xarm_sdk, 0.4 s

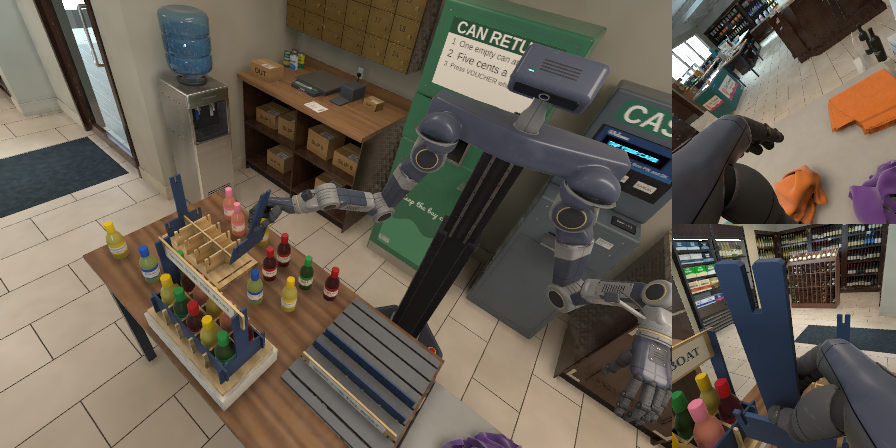R 477 -564 309, 74 -20 -64, -4 -97 25, 1, tips 16 39 125, 24 55 126, 6 55 125, -10 43 56, -22 41 51. L 424 410 347, 24 1 -97, -97 -4 -24, 96, tips 15 12 123, 21 -106 124, 4 -106 125, -13 -107 122, -28 -104 102. Base. Camera 1028 -94 1013, -69 -27 -67, -49 86 15
right.set_servo_cartesian([476.7, -564.5, 309.2, 158.8, -46.3, 13.2])
right.set_gripper_position(10)
right.move_thumb(15.5, 38.8, 124.7)
right.move_index(24.2, 54.8, 125.7)
right.move_middle(5.9, 54.9, 125.3)
right.move_ring(-10.5, 42.7, 55.6)
right.move_little(-22.0, 41.5, 51.1)
left.set_servo_cartesian([424.0, 409.9, 347.2, -166.0, 0.0, -87.8])
left.set_gripper_position(850)
left.move_thumb(15.0, 12.0, 123.1)
left.move_index(21.1, -105.7, 124.2)
left.move_middle(4.0, -106.2, 125.3)
left.move_ring(-12.5, -106.9, 121.5)
left.move_little(-28.1, -104.4, 102.2)
base.move(0.0, 0.0, 0.0)

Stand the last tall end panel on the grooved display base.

right.set_servo_cartesian([473.1, -630.9, 254.6, 156.3, -47.7, 5.3])
right.set_gripper_position(0)
right.move_thumb(17.9, 53.9, 119.5)
right.move_index(22.6, 47.1, 123.0)
right.move_middle(5.4, 47.3, 121.5)
right.move_ring(-10.7, 43.0, 55.2)
right.move_little(-21.5, 41.4, 51.2)
left.set_servo_cartesian([423.8, 409.2, 347.4, -166.0, 0.0, -87.8])
base.move(0.0, 0.1, 0.0)
